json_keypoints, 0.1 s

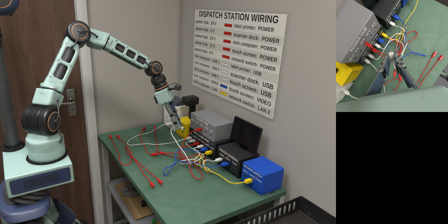R 610 8 183, 30 -29 -91, -68 -74 1, 16. Base. Camera -63 -1112 730, 45 82 -35, 88 -48 1
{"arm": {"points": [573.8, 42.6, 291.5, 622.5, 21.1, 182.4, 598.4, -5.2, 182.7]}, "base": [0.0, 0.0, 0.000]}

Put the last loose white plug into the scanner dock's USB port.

{"arm": {"points": [582.1, 79.2, 290.5, 630.3, 62.1, 181.5, 620.0, 44.9, 181.5]}}
